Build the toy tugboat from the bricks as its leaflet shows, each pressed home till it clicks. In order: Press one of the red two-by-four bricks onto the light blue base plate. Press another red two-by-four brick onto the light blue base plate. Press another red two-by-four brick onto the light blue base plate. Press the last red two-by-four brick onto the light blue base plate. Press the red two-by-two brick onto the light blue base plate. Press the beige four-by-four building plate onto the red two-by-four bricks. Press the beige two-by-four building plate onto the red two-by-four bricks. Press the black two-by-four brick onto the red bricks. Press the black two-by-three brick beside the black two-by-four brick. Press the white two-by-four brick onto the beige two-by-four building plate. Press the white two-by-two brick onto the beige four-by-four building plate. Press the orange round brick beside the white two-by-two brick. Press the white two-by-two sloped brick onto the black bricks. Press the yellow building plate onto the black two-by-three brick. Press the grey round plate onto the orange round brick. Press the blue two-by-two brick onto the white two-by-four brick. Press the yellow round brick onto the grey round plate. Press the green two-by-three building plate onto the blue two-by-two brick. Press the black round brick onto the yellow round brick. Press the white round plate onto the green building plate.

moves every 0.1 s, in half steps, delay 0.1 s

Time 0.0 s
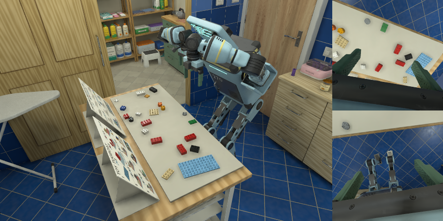C536 R526668607500600500445500584110e492631675 L529651525500600500555500416110e600620506

hold
B501501500
B502504500
B504508500
B507511500
B509515499
B511519499
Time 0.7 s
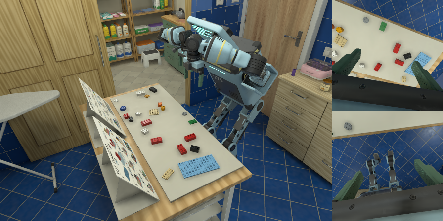C536 R526668604500600500445500584110e492631672 L529651522500600500555500416110e600620502

B513522499
B515525500
B516528499
B517530499
B519532499
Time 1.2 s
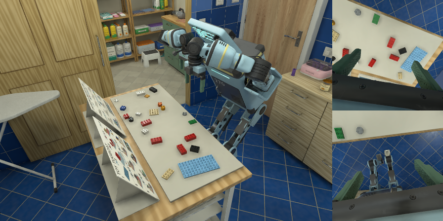C536 R527668588500600500446500584110e493631654 L529651506500600500554500416110e600620484

B520534499
B521536499
B522538499
B522538499
B522538499
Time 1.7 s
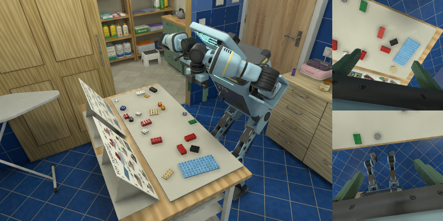C536 R528668566500600500446500584110e494631632 L530651484500600500554500416110e601620461

B523538499
B523538499
B522538498
B521537498
B521535499
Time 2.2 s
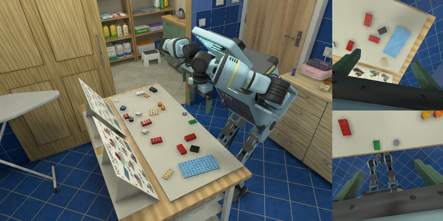C536 R529668542500600500446500584110e495631609 L530651460500600500554500416110e601620437

B520533500
B518532499
B517529499
B515526499
B513523499
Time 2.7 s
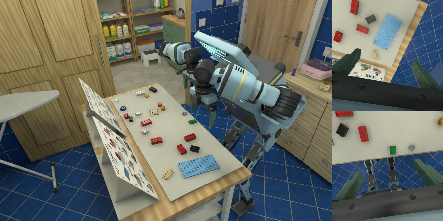C536 R530668522500600500446500584110e496631590 L531651440500600500554500416110e601620418

B512520499
B510517500
B508514500
B505510500
B503505500
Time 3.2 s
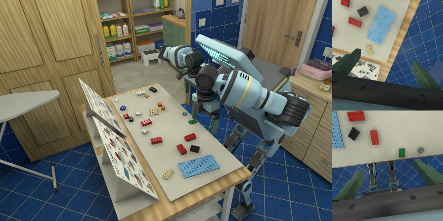C536 R530668511500600500447500585110e497631580 L531651429500600500553500415110e602620408

hold
hold
hold
hold
R499500498500500500473 L500500500500500500473
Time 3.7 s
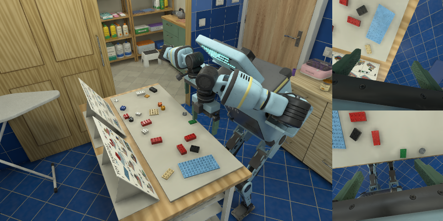C536 R530668511500600500447500585110e497631580 L531651429500600500553500415110e602620408

R491502504500506500500 L499504508500494500500
R480506509500514500500 L498510521500488500500
R462512515500526500500 L497518541500476500500
R445518519500538500500 L494526558500464500500
R426526527500550500500 L492538579500454500500
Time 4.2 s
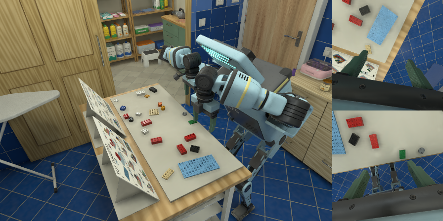C536 R524670513500600500459500591083e496634585 L531654435500600500564500423083e600619409

R413532532500558500500e500528556 L490548593500444500500
R407534534500562500500e504528554 L490556600500438500500e460510523
R407536534500564500500e505530548 L491562602501438502500e451524520
R407542534500562500500e503532542 L490568600503438500500e448524527
R407544531501562502500e503530535 L490570597501438502500e447520532
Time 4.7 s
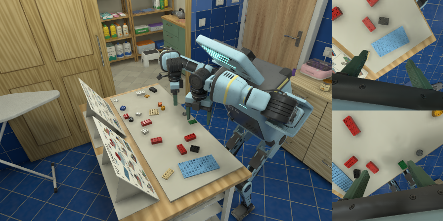C536 R499679522500600500514500599083e496643599 L528669461500600500594500467083e589622416

R408548533501562502500e501528526 L491576595500442500500
R407554534500564500500e502530528 L491582592501444502500
R405562532500562500500e501530522 L493588583501448502500
R409570530501560502500 L492594576501452502500
R416580527500556503500 L492600565502458499500
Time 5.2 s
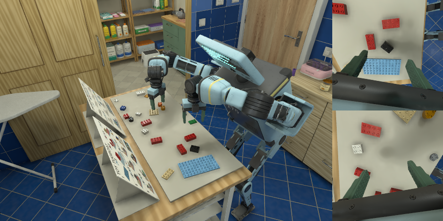C536 R474694531501600500567499574083e496651605 L526691486500600500598500518083e576625430

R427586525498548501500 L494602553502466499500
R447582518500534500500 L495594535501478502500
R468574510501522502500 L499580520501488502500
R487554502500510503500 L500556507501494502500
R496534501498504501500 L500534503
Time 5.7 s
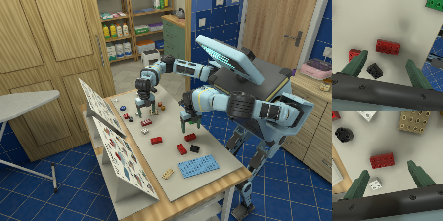C536 R459716536500600501588499547083e495659605 L525716496500600500592500540083e567635437

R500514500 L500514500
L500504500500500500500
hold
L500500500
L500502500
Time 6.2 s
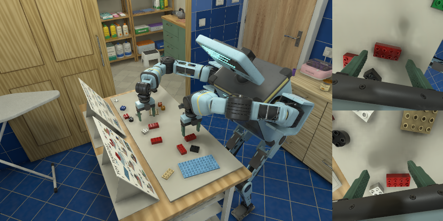C536 R459719536500600500589500546083e495660605 L525719497500600500591500541083e567635437

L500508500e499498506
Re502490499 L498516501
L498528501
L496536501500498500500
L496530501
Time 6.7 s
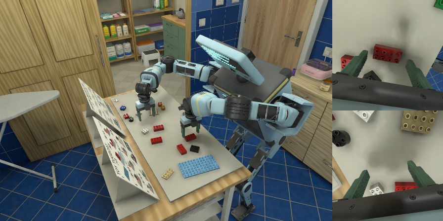C536 R459718536500600500589500546083e495658605 L525722497500600500591500540083e566637438

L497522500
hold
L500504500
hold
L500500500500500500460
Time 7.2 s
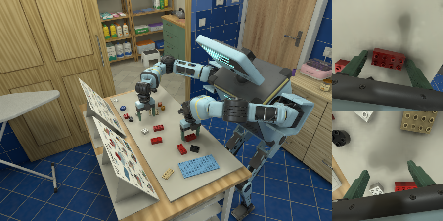C536 R459718536500600500589500546083e495658605 L524727497500600500591500541083e564640438

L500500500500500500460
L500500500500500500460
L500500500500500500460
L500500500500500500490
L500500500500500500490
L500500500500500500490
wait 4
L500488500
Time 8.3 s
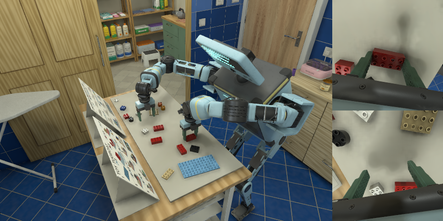C536 R459718536500600500589500546083e495658605 L524727497500600500591500541063e564640438

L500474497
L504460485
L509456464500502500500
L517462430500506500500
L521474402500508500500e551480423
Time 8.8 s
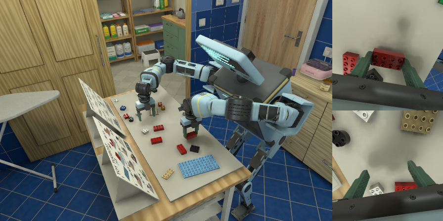C536 R459718536500600500589500546083e495658605 L525720493500600500591500541063e568636434

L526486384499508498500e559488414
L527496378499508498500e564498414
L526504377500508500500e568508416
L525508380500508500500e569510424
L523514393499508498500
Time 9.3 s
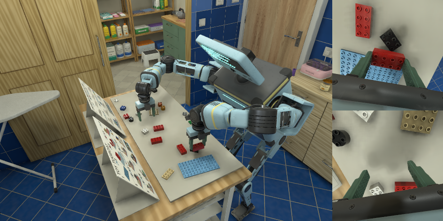C536 R459719536500600500589500546083e495658605 L532717459499600500594501533063e588634408

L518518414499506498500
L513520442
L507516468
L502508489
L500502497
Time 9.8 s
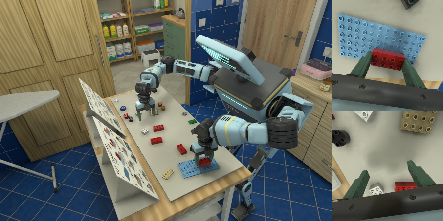C536 R459718536500600500589500546083e495658605 L536721442500600500596500530063e595638400

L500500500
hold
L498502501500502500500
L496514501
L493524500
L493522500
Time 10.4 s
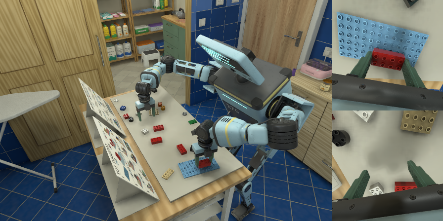C536 R459718536500600500589500546083e495658605 L536723442500600500596500529063e594640400

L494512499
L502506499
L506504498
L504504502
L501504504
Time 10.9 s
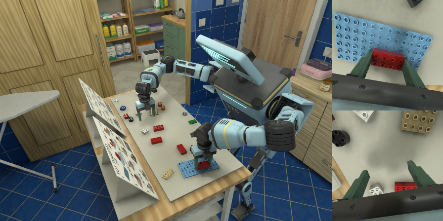C536 R459718536500600500589500546083e495658605 L535725442500600500596500529063e594640400

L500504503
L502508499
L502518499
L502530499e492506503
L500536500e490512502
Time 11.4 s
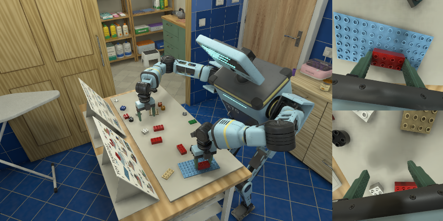C536 R459718536500600500589500546083e495658605 L535726442500600500596501529063e593640400

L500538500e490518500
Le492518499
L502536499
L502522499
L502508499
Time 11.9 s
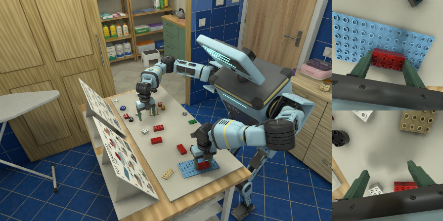C536 R459718536500600500589500546083e495658605 L535726442500600500596501529063e593641400

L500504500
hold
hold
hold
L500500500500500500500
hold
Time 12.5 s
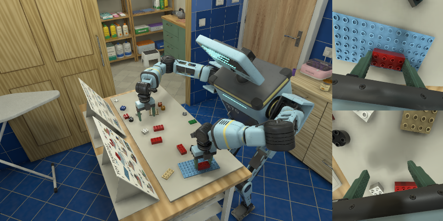C536 R459718536500600500589500546083e495658605 L535726442500600500596500529063e593640400

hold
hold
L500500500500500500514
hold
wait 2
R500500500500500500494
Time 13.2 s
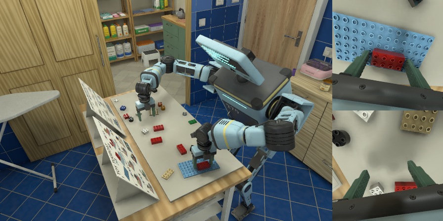C536 R459718536500600500589500546083e495658605 L535726442500600500596500529077e593640400

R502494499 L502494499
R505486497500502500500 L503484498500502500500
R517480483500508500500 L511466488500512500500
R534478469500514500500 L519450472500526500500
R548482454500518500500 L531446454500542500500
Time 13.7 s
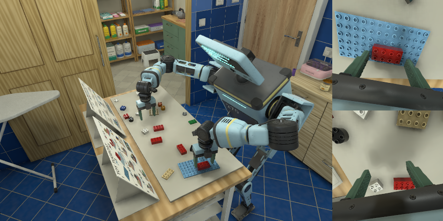C536 R462715533500600500591500541077e495657604 L537719439499600500598501519077e599638398

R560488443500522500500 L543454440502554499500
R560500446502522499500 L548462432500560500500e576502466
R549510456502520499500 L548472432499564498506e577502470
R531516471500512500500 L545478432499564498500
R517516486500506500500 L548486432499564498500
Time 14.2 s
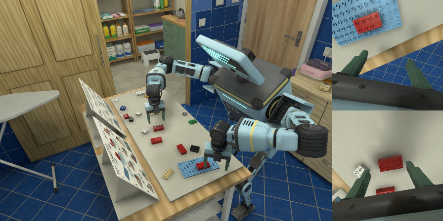C536 R475715521500600500597500525077e492655597 L548710423500600500595500470083e615638391

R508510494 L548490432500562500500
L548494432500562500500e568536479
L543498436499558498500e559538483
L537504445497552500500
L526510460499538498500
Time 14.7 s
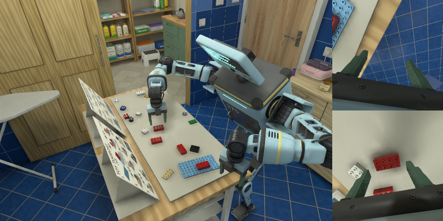C536 R477717519500600500597500524077e492656596 L562708404500600500561500421083e637648384

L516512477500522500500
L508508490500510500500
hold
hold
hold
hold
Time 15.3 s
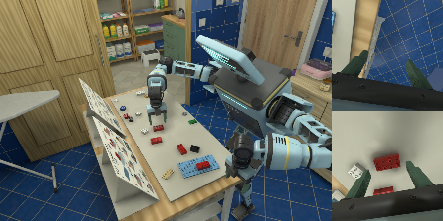C536 R477717520500600500597500524077e492656596 L564710401500600500553500415083e639650384

R499510498500500500506
R499522498
R498536501e499506498
R498542501
R500534500 L500500500
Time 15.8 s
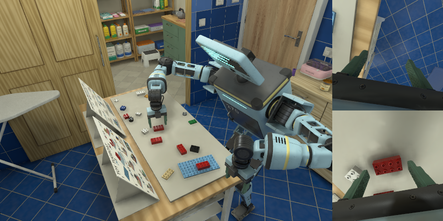C536 R477722520500600500597500524083e492657596 L564710401500600500553500415083e639650384

R500526500500502500500
R500514500
hold
R500500500
R500500500500500500460
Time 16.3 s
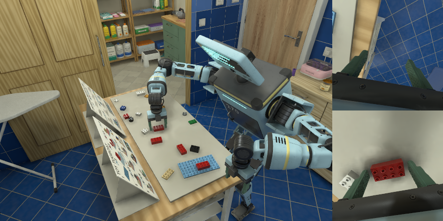C536 R476727519500600500597500523083e491659595 L564710401500600500553500415083e639650384

R500500500500500500460
R500500500500500500460
R500500500500500500460
R500500500500500500490
R500500500500500500490
R500500500500500500490
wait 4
R503488498
